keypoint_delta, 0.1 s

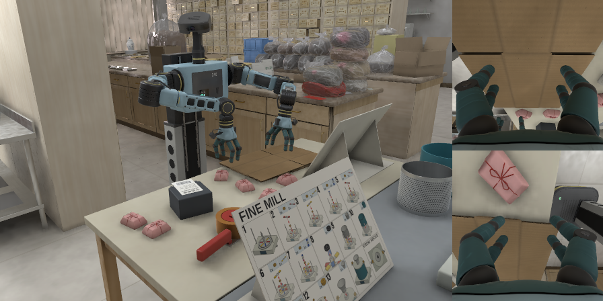R -11 530 1463, 0 100 0, -69 0 72, 69, tips 19 -43 131, 19 43 131, -19 43 131, -19 -43 132. L 226 520 1563, -19 97 -15, 61 0 -79, 102, tips 19 59 132, 19 -59 131, -19 -59 131, -19 59 131. Base. Camera 1396, -1 33 95, 100 3 0

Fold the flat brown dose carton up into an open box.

R500505498502500498495498504t500499500r500500500 L499531501498499503502499495t500500500i500500500m500500500r500500500 B500500500
